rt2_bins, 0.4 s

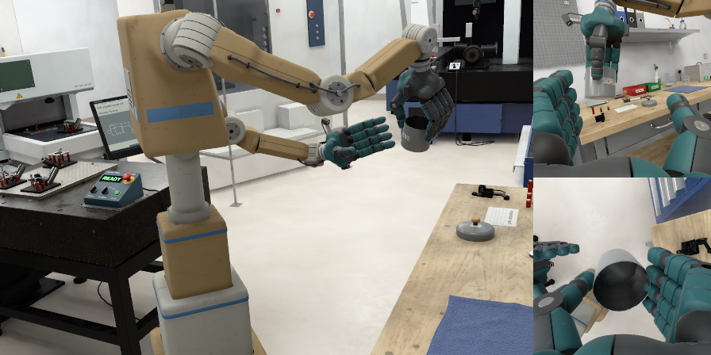R 704 -133 209, 15 22 -96, 49 -86 -12, 77, tips 0 -55 180, 43 48 183, 14 48 183, -14 48 183, -43 48 183. L 593 -10 146, 32 -90 31, -92 -37 -14, 144, tips 0 86 180, 43 -83 183, 14 -83 183, -14 -83 183, -43 -83 183. Camera -207 -1529 583, 28 91 -30, 95 -31 -8

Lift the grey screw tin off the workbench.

0 123 203 143 119 117 181 154 128 128 128 128 128 128 128 128 128 128 128 128 128 128 128 145 168 132 99 100 204 19 128 128 128 128 128 128 128 128 128 128 128 128 128 128 128
